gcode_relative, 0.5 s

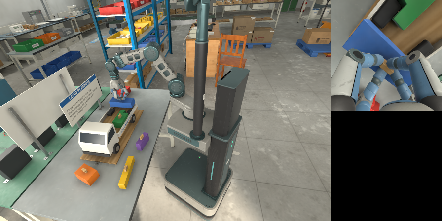R 574 190 178, 0 0 -100, 90 44 0, 23, tips 0 -22 155, 13 0 152, 0 21 156, -12 0 152. Base. Camera -389 789 848, 53 -59 -61, -79 -61 -8

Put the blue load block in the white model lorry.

G91 G1 X1.6 Y-1.0 Z-9.2 A0.0 B0.0 C0.0 S8.5
M100 (index) 0.0 0.0 1.0
M100 (middle) -1.0 0.0 0.0
